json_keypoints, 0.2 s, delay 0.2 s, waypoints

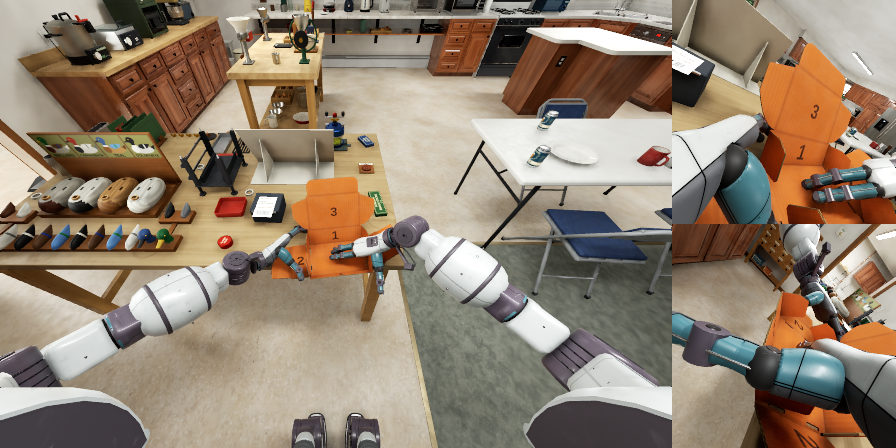R 564 -103 798, 23 1 -97, 7 100 2, 119, tips 154 11 55, 33 175 123, 6 172 141. L 568 95 832, -6 -91 -41, -100 7 -1, 119, tips 21 45 130, 30 -160 130, 6 -160 131. Base. Head 0 50. Camera 116 0 1535, 64 0 -76, 0 -100 0
{"right": {"points": [536.7, -104.1, 915.2, 559.1, -172.5, 796.7, 569.2, -34.0, 800.1], "thumb": [153.9, 10.7, 55.2], "index": [33.2, 174.6, 123.2], "middle": [5.9, 172.2, 140.6]}, "left": {"points": [575.5, 204.0, 881.2, 498.5, 100.0, 831.3, 637.1, 89.8, 832.3], "thumb": [21.4, 44.6, 130.0], "index": [29.8, -159.7, 130.2], "middle": [5.8, -160.4, 131.4]}, "base": [0.0, 0.0, 0.000], "head": [-0.001, 0.872]}

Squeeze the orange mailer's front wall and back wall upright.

{"right": {"points": [537.3, -99.1, 904.4, 556.8, -176.4, 790.9, 567.0, -37.9, 783.5], "thumb": [154.2, 10.3, 55.3], "index": [33.2, 175.5, 122.6], "middle": [10.2, 154.5, 151.4]}, "left": {"points": [549.9, 194.3, 879.2, 482.3, 84.0, 829.2, 621.3, 85.8, 830.4], "thumb": [21.7, 44.6, 129.9], "index": [30.4, -159.7, 129.7], "middle": [5.8, -160.7, 131.3]}, "base": [0.0, 0.4, 0.000]}
